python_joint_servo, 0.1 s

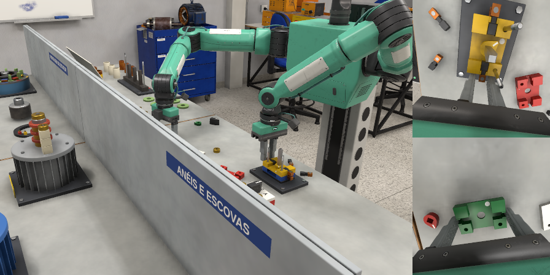R joints 92 50 -108 89 -88 73 -146, 637 -341 19, 1 0 -100, -7 100 0, 89. L joints 118 17 -135 106 -70 51 150, 539 87 56, 1 0 -100, 98 -19 1, 23. Torso joints 567. Base. Camera 1447 793 622, -61 -68 -40, -74 67 1
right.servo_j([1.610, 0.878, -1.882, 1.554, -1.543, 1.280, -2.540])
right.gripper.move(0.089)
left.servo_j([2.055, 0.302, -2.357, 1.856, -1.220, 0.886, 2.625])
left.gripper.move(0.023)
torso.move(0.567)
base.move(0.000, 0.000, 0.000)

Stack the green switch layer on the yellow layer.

right.servo_j([1.630, 0.878, -1.877, 1.570, -1.534, 1.299, -2.526])
right.gripper.move(0.079)
left.servo_j([2.074, 0.310, -2.345, 1.862, -1.204, 0.904, 2.617])
torso.move(0.569)
